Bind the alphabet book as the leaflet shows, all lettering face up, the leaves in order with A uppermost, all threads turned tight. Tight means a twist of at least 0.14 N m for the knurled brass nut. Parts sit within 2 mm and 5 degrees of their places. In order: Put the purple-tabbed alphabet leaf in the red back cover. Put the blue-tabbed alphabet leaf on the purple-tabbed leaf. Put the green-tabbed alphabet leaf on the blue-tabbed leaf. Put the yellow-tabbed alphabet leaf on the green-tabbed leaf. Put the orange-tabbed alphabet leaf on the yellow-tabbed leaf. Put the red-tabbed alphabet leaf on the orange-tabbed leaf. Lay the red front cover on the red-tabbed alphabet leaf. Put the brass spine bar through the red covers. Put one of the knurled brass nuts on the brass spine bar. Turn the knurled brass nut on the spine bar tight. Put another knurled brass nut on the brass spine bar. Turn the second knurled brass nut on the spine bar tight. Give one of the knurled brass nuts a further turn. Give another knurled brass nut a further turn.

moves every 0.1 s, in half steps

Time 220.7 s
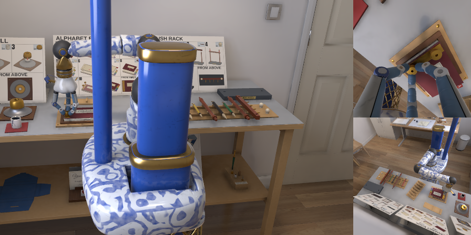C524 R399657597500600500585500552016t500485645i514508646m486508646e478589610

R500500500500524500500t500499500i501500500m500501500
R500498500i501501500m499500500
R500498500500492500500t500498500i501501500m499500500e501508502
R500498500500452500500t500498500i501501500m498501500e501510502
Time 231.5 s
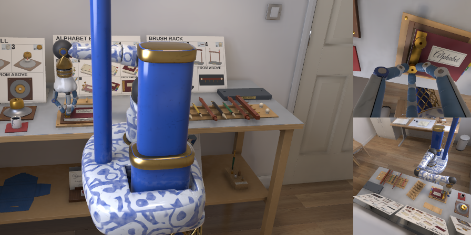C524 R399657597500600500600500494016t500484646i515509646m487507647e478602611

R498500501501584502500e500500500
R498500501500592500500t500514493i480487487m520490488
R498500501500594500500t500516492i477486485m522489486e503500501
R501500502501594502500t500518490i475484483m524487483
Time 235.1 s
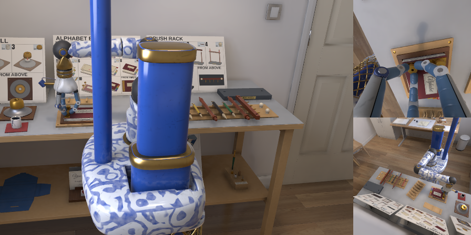C524 R399657597500600500552500585015t500485645i517504646m491510645e478593610

R500500500501562502500e500500500
R500502500500542500500t501519489i469495482m517479484
R500500500500498500500t501519489i468495482m517478484
Rt501519489
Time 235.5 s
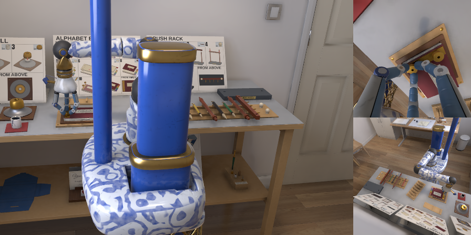C524 R399657597500600500572500569015t500485645i517505646m490510645e479592610

Rt502519489i468495482m517478484
Rt502519489
Rt502519489m518478484
Rt502517490i472491483m519482485
Rt501508496i487496494m508491495
Rt500499500i500500501m501500500
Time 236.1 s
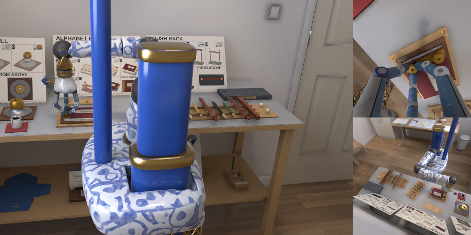C524 R399657597500600500570500572015t500484645i516505646m489509646e479592610

Ri501501500m499500500
Rt500499500i501502500m498500500
Rt500498499m497500499
Rt500496500i502503500m496501500
Rt500496500m496502500
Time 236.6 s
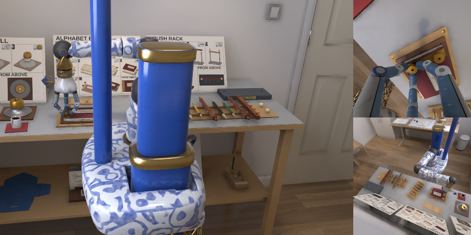C524 R399657597500600500570500571022t500481645i519507646m487510646e479592610

Rt500498500i502502499m498501500
Ri501502500m496501501
Rt500499500i500502500m496500500
Rt500498501i500502501m496500501
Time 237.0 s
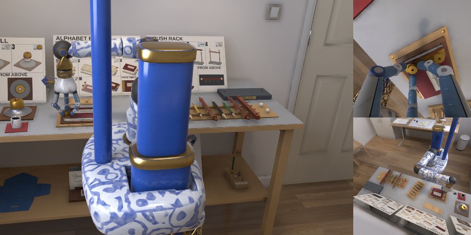C524 R399657597500600500570500571027t500479645i521510646m483512646e479592610

hold
Ri500501500
Rm499500500
Rt500499500i501501500m498501500
R500494500t500498500
R500486500i501501500
R499482503500496500500
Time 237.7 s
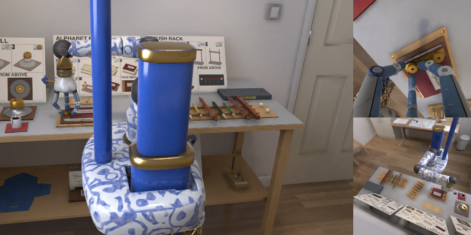C524 R399656597500600500570500571033t500475646i521512647m479512647e479591610

R499482505500492500500
R497486514500476500500
R496490524499456498500e498508501
R492492530499438498500e494514501
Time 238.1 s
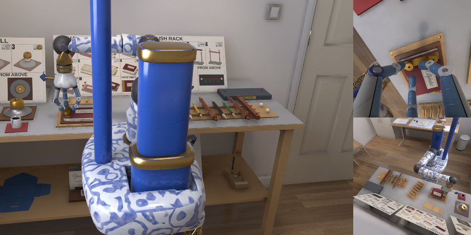C524 R399653600500600500556500583034t500475646i521512646m479513647e478591610

R491494531500426500500e494512501
R492496533500418500500e491510501
R493500535501416497500e496508500
R492502530501420497500e496508500
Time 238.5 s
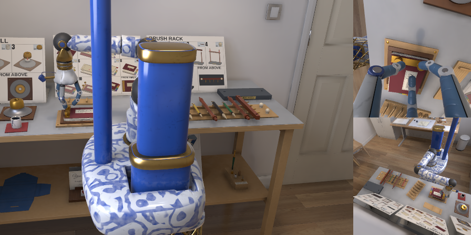C524 R397652606500600500509500600034t500475646i521512646m479513647e477593610

R495502522500426500500e498510501
R496502516500442500500e498510501
R497502514500460500500
R497502507500476500500
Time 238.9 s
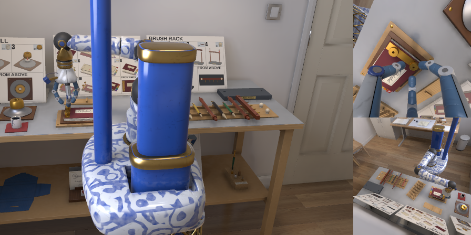C524 R396653611500600500461500592034t500475646i521512646m479513647e476595611

R499502503
R501500502500496500500
hold
hold
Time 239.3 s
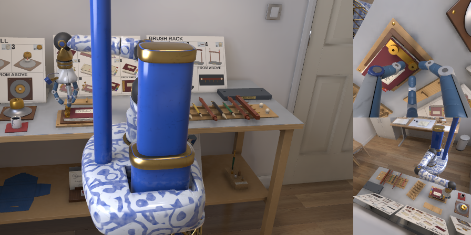C524 R396653611500600499454500589034t500475646i521512646m479513647e476595611

R500506500
R499512503
R499516503
R500514500t500502500i498499500m503498500
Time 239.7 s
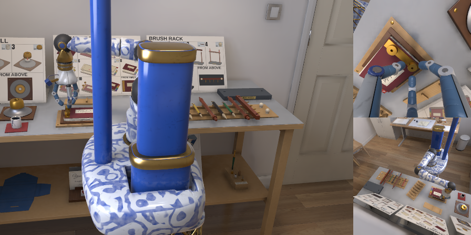C524 R396655612500600500454500589034t500475646i521512646m479513647e476596611

R502510499t500504500i496498500m505497500
R500506500t500504500
R500502500t500504500i496498500m505497500
Rt500504500i496498500m505497500
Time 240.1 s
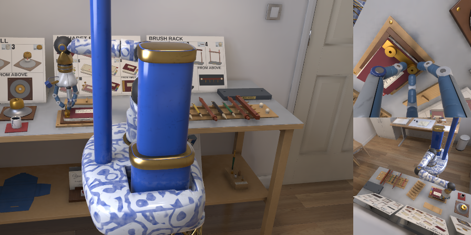C524 R396657612500600500454500589025t500479646i518510647m483510647e476596611

Rt500504500i496498500m505497500
Rt500504500i496498500m501499499
Rt500504500i499500500m500500499
Rt500503499i495497498m507496497
Rt500510495i485491492m517490491
R497500499t500514492i480488487m523487487
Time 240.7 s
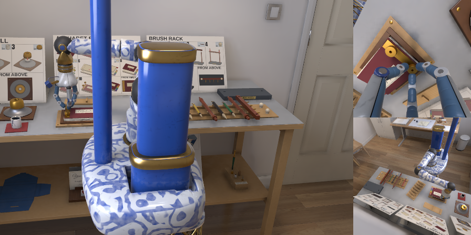C524 R396657612500600500454500589019t500483647i515509647m485509647e476596611

Rm521488488
R497500499500504500500i481490489
R497500499500516500500t500515492i479489487m523487485e496508500
R497502499500530500500t500517491i477488485m525486483
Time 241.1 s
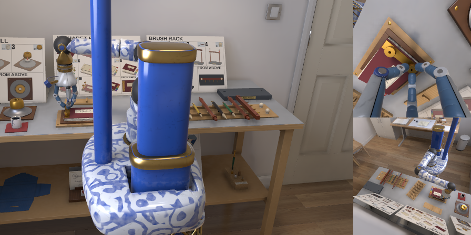C524 R395656612500600500458500591016t500484646i514507646m486508647e476597611

R499502498501538502500t500519490i475487483m527485481
R500504500501542502500t500518490i476488484
R499508498500540500500t500512493i481490486m521488485e500502500
R499508498500540500500t500513493i479490486m521487485e496506500
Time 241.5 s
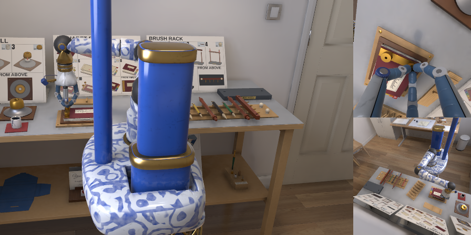C524 R395656612500600500482500598007t500489643i512504644m491506645e476596611

R499510498500540500500t500513492i478490485m522486484e496506500
R497510499500538500500
R497510499500526500500
hold
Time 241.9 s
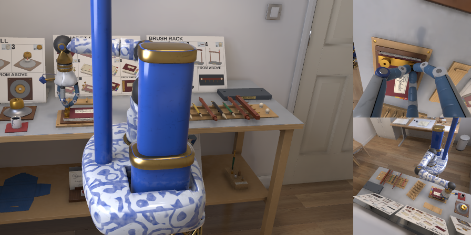C524 R396656612500600501510499600007t500489644i512504644m492507645e476595610

hold
R498500501500500500500
hold
hold
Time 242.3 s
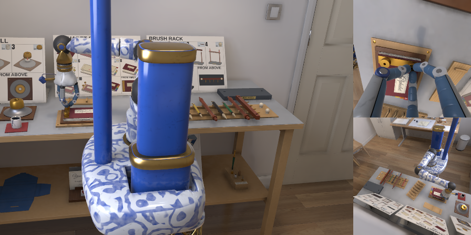C524 R395656612500600501510499600007t500488644i512504645m492506645e476595610

hold
R500500500500500500500
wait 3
Rm521486483
Rt500512494i480492487m518488486
Rt500502498i491498495m506495494
Rt500492502i504506501m492503500
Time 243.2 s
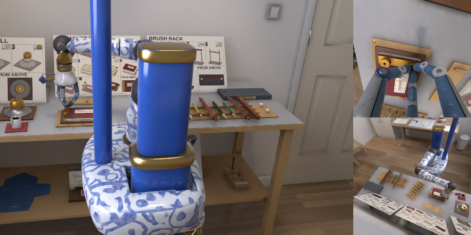C524 R395656612500600501509499600008t500488644i513504645m492506645e476595610

Rt500488503i508508502m488505502
Rt500487504i509509503m486506503
Rt500489503i507505502m492504502
Rt500497501i503502501
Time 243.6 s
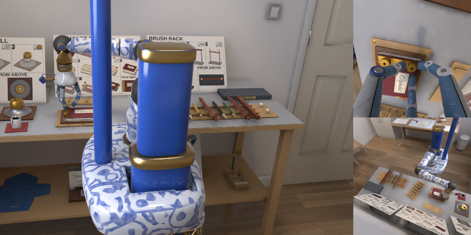C524 R395656612500600501510499600032t500475647i520512647m480511647e476595610

Rt500501500
hold
Ri499500500
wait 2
R499492498498502501500t500499500i501500500m499501500
R500486493498498501500
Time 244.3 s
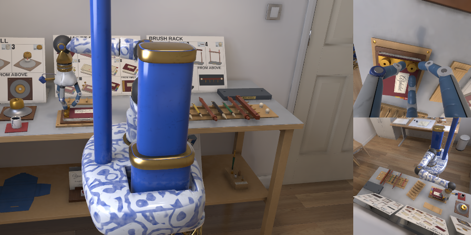C524 R395656612500600501510499599031t500476647i520512647m479512647e476595610

R505488474500476500500
R512492453500448500500e507498500
R513494443497428499500e508510502
R512498446497420499500e508510502
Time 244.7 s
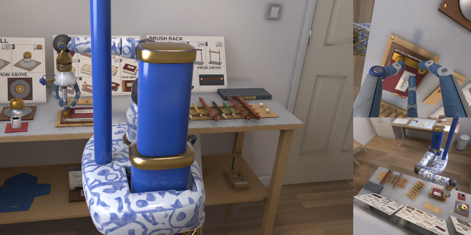C524 R397653603500600500478500597033t500475647i521512647m478512647e477594611

R509504460499432498500e503504501
R506504475499450498500e503504501
R503502486497472499500e498508501
R501502495498486501500
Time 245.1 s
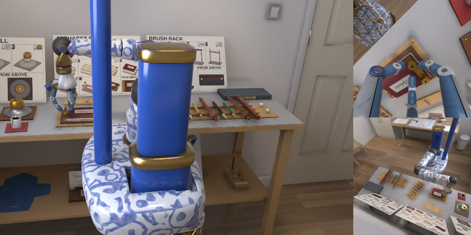C524 R398654597500600499442500582034t500475647i521512647m478512647e478596611

hold
hold
hold
R499504498
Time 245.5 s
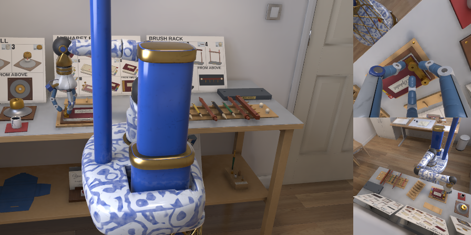C524 R398654597499600499440500580034t500475647i521512647m478512647e478596611

R498508497
R499510498
R502510499
R502508499
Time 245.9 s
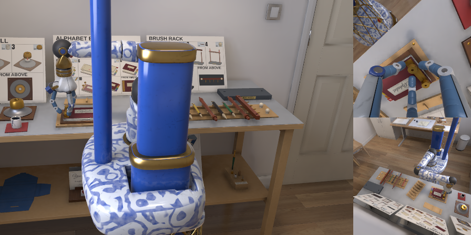C524 R398656596499600499440500580034t500475647i521512647m478512647e478597611

hold
R500502500
Rt500504500i497498500m503498500
Rt500506500i495497500m505497500
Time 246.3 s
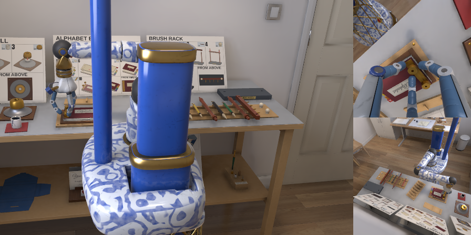C524 R398657596499600499440500580031t500477647i520511647m479512647e478597611

Rt500506500i495497500
Rt500506500i494497500m505497500
Rt500506500i494497500m505497500
Rt500506500i494497500m505497500
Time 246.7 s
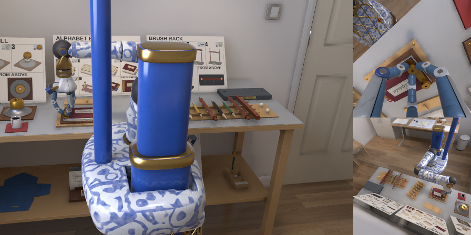C524 R398657596499600499440500580019t500484648i515509648m484509647e478597611

Rt500502499i497498498m502499499
Rt500509495i487493492m512493493
Rt500517490i478487485m522488486
Rt500522487i472484480m527485481
Ri473485481
Ri473486482
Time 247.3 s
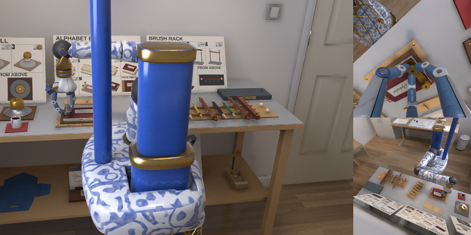C524 R398657596499600499441500580015t500486646i514507646m485508646e478597611

Rt500519489
Ri473487482
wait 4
R500498500500514500500
R500498500500528500500
R500498500500534500500e497500499
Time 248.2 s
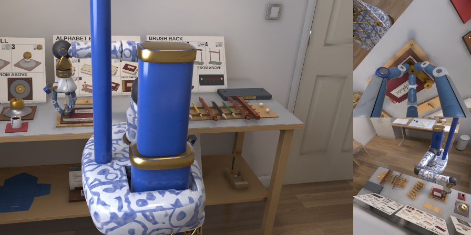C524 R398657596500600499452500588015t500486646i515505646m486509646e478596611

R500498500500536500500i472490481
R500498500500536500500
R500498500500536500500i470492482m524483482
R498500501500534500500e500498500
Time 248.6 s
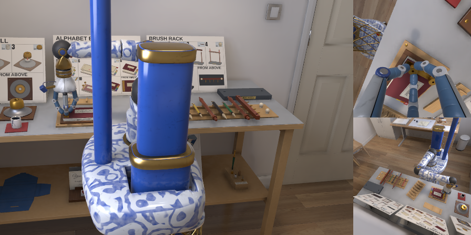C524 R398657596500600499476501597015t500486646i515504646m488512646e478596611

R498500501500532500500i469494482m523480482
R500498500500522500500m521479482
R500498500
Ri470496482m521476482
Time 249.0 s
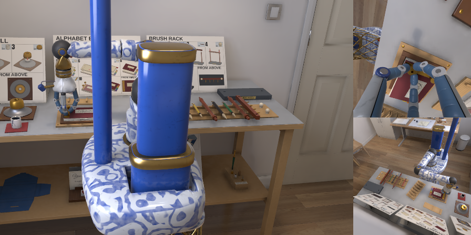C524 R398657596500600499488501599014t500486646i513504646m487513646e478595611

hold
Ri471498483m521475481
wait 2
R502498499
Ri472498484m522474481
hold
Ri472499484m521473480
hold
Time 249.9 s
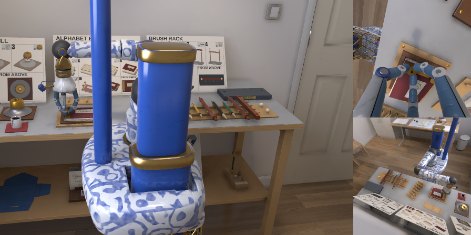C524 R398657596500600499488501599014t500486646i512505646m485512647e478595611

R502498499500508500500
R502500499500520500500e500502500
R500500500500522500500
Ri474498485m522473480
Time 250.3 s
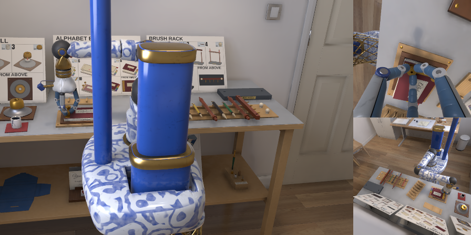C524 R398657596500600499499501600014t500486646i511507645m485511647e477595611

hold
hold
Rt500510495i488497494m514486491
Rt500501500i500499500m501500500
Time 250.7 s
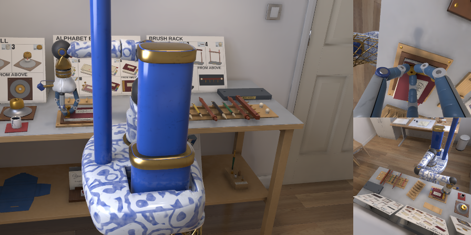C524 R398657596500600499499501600015t500486646i511507646m484512647e477595611

Rt500499500i501500500m499500500
Rt500498500i501501500m498500500
R500500500500502500500t500498499i501502499m498500499
Rt500498500i501502500m498500500
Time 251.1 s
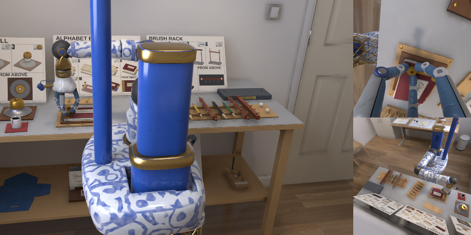C524 R398657596500600499500501600020t500483646i513507646m482513647e477595611

Rt500494500i507505500m495501500
Rm495500500
Rm497499500
Rt500498501i503501501m500498500
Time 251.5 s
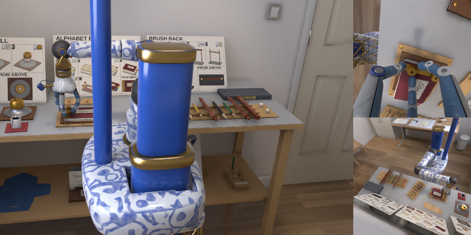C524 R398657596500600499500501600031t500478646i519511646m478513647e477595611

hold
hold
Rt500499500
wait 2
R504500500t500506500i495498500m505497500
R508500502t500506500
Rt500506500i495497500m505497500
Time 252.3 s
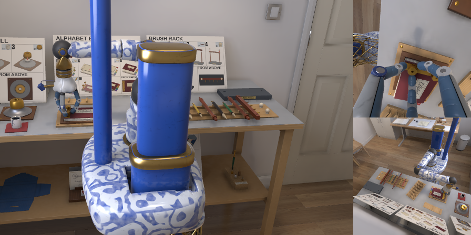C524 R399657597500600499500501600025t500480647i518510647m482510647e478595611

R503500501t500506500i495497500m505497500
Rt500506500i495497500m505497500
Rt500501499i498499499m502499499
R499500498t500505497i492495496m507496496
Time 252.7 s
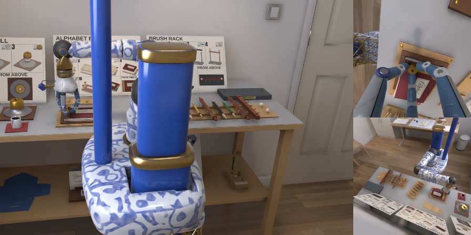C524 R399657597500600499500501600019t500483647i516509648m485509648e479595611

R497500499t500510494i486491491m513493492
R497500499t500514493i482489489m518490489
R496498498t500509495i488493493m513494493
R497498499t500509496i489493494
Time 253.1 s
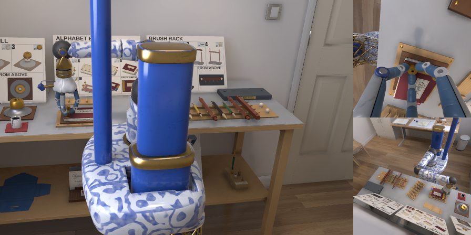C524 R399657596500600499500501600017t500485646i514508646m485508647e478595611

Rt500506497i491495495m510496495
R500498500t500502499i497498498m503498498
Rt500499500i500500499m499500500
Rt500499500i501500500
Rt500498500i501501500m499501500
Rt500498500i502501500m498501500
Rt500495500i504503500m496503500
Rt500495500i504502500
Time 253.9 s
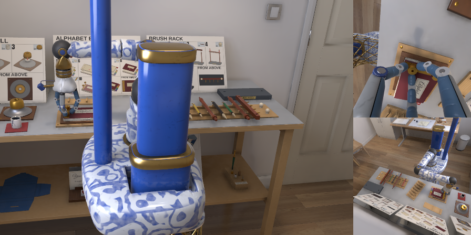C524 R398657596500600499500501600023t500481646i517510647m483509647e478595611

hold
hold
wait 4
R500502500
hold
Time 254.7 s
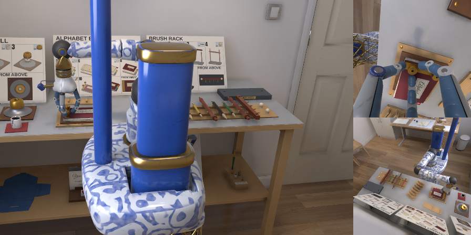C524 R398657596500600499500501600031t500477646i520512647m479511647e478595611

R500500500
hold
hold
R500484500t500497500i502501500m498502500
R500468500
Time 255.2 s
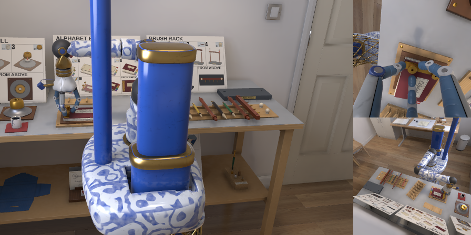C524 R398655596500600499500501600033t500476646i521512647m479512647e478594611

R502448499502500503500
R504434495504500507500t500498500i502501500m498501500
R513428487512500512500t500493500i506504500m494503500e528460497
R519428481517500517500i506504500e542460496
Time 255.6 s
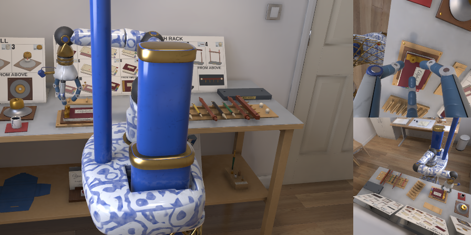C524 R400641595493600506500494600042t500471647i525514647m475514647e481586610

R523432479521500523500i505503500e554462493
R524440478522500524500e555468490
R521448480521500523500
R517458483516500519500
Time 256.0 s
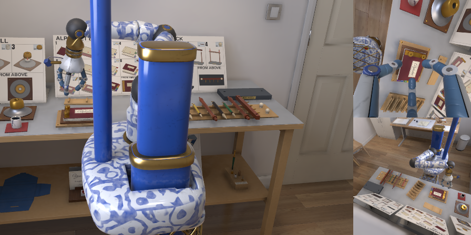C524 R404630591478595520502480598049t500467647i528517647m472516647e492579608

R513470487510500513500
R509482495507500508500
R503490498
R502494499501500502500
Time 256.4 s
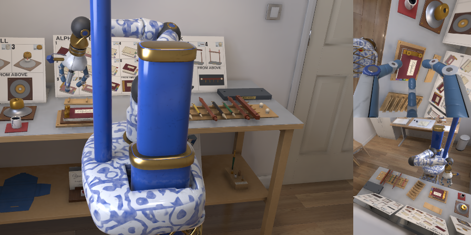C524 R406625590472592526504474597049t500467647i528517647m472516647e496576606

hold
hold
hold
hold
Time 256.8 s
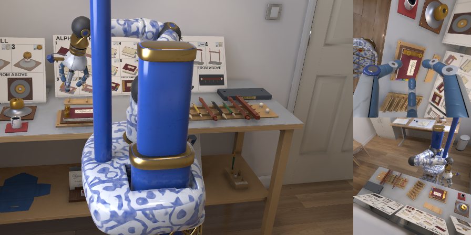C524 R406625590471592526504474596049t500467647i528517647m472516647e497576606

hold
hold
hold
hold
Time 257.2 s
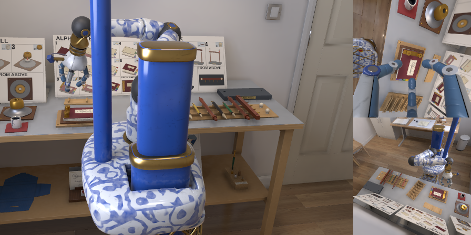C524 R406625590471592526504474597049t500467647i528517647m472516647e497576606

done
